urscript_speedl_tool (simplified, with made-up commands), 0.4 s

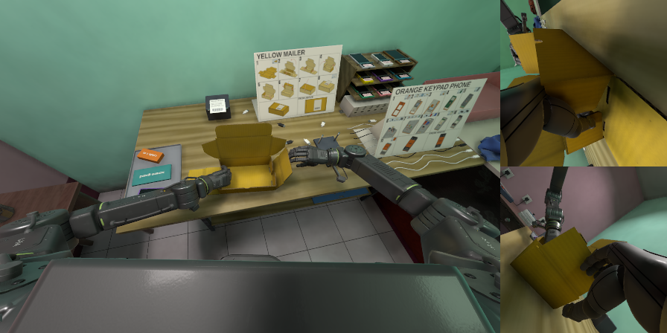R 170 529 357, -73 66 19, -68 -72 -13, 54, tips 13 6 105, 18 73 105, 4 73 106, -10 73 102, -23 75 91. L -109 582 337, -8 60 79, -100 -6 -6, 0, tips 14 -34 104, 18 -44 106, 4 -42 105, -10 -41 101, -23 -40 91. Base. Head 1 57. Camera 608, 0 84 54, 100 0 0

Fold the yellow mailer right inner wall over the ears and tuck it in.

right: speedl(in_tool([0.009, 0.069, 0.088, 0.12, 0.06, -0.16]), a=5)
right: rq_move(82)
right: set_thumb([0.000, 0.000, 0.000])
right: set_index([0.000, 0.000, 0.000])
right: set_middle([0.000, 0.000, 0.000])
right: set_ring([0.000, 0.000, 0.000])
right: set_little([0.000, 0.000, 0.000])
left: speedl(in_tool([0.000, 0.000, 0.000, 0.00, 0.00, 0.00]), a=5)
left: rq_move(255)
left: set_thumb([-0.003, 0.001, 0.000])
left: set_index([0.000, 0.000, 0.000])
left: set_middle([0.000, 0.000, 0.000])
left: set_ring([0.000, 0.000, 0.000])
left: set_little([0.000, 0.000, 0.000])
set_base([0.000, 0.000, 0.000])
set_head([0.00, 0.00])
